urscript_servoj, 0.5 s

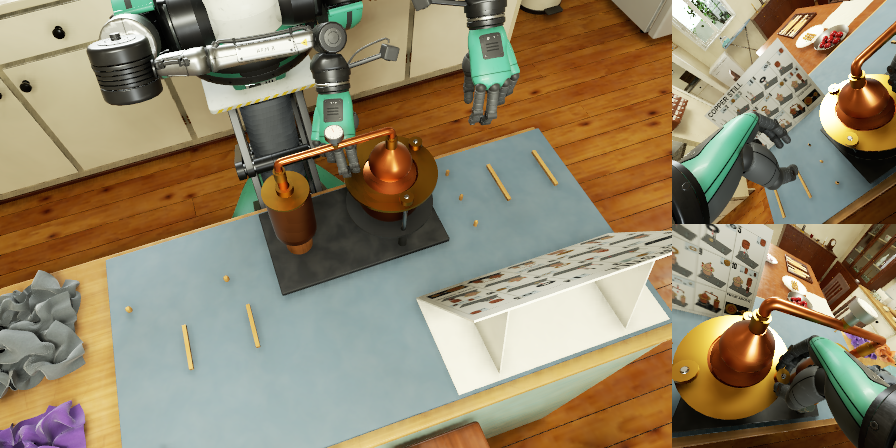R joints 124 5 -95 97 78 -93 116, 459 106 189, 6 13 -99, 92 -40 1, 16, tips 14 33 123, 24 63 125, 7 65 125, -10 40 61, -21 40 55. L joints 133 79 -96 110 92 -81 24, 479 328 264, -1 0 -100, -99 14 1, 34, tips 15 -22 124, 23 -71 126, 6 -72 125, -10 -40 66, -22 -39 59. Torso joints 234. Base. Camera 1020 -56 929, -51 10 -85, 31 95 -7
servoj([2.1565, 0.0926, -1.6584, 1.6931, 1.3636, -1.6297, 2.0270]) # right
rq_move(212) # right
set_thumb([0.014, 0.033, 0.123]) # right
set_index([0.024, 0.063, 0.125]) # right
set_middle([0.007, 0.065, 0.125]) # right
set_ring([-0.010, 0.040, 0.061]) # right
set_little([-0.021, 0.040, 0.055]) # right
servoj([2.3150, 1.3791, -1.6675, 1.9251, 1.5973, -1.4140, 0.4255]) # left
rq_move(164) # left
set_thumb([0.015, -0.022, 0.124]) # left
set_index([0.023, -0.071, 0.126]) # left
set_middle([0.006, -0.072, 0.125]) # left
set_ring([-0.010, -0.040, 0.066]) # left
set_little([-0.022, -0.039, 0.059]) # left
set_torso([0.234])
set_base([0.000, 0.000, 0.0000])

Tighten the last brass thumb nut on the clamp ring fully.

servoj([2.1608, -0.0473, -1.6737, 1.5215, 1.4593, -1.8256, 2.3076]) # right
rq_move(255) # right
set_thumb([0.023, 0.079, 0.093]) # right
set_index([0.020, 0.038, 0.113]) # right
set_middle([0.004, 0.038, 0.110]) # right
set_ring([-0.010, 0.041, 0.057]) # right
set_little([-0.021, 0.041, 0.051]) # right
servoj([2.3148, 1.3802, -1.6680, 1.9312, 1.5956, -1.4137, 0.4300]) # left
set_thumb([0.016, -0.022, 0.124]) # left
set_index([0.024, -0.072, 0.126]) # left
set_middle([0.007, -0.072, 0.125]) # left
set_little([-0.021, -0.040, 0.059]) # left
set_torso([0.235])
set_base([0.000, 0.000, -0.0002])
